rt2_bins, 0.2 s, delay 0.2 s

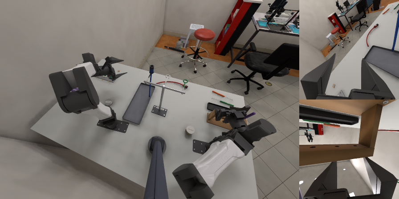R 274 -328 913, 96 23 -16, -26 93 -25, 75. L 371 305 1008, 72 -60 -35, -65 -42 -63, 75. Camera -92 17 1432, 52 13 -84, 25 -97 0

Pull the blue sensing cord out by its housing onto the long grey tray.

0 128 128 128 128 128 128 0 120 117 142 168 111 107 0
